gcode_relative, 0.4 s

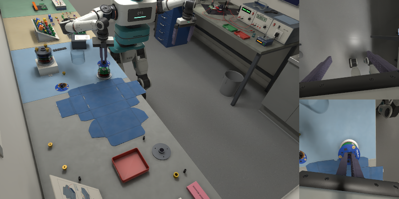R 380 -388 124, 0 0 -100, 28 96 0, 12. L 490 155 235, 0 0 -100, 0 -100 0, 128. Base. Camera 1548 -826 948, -59 44 -68, 50 86 11

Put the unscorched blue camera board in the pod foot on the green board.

T1 G91 G1 X-0.1 Y0.0 Z-7.0 A0.0 B0.0 C0.0 S0.0
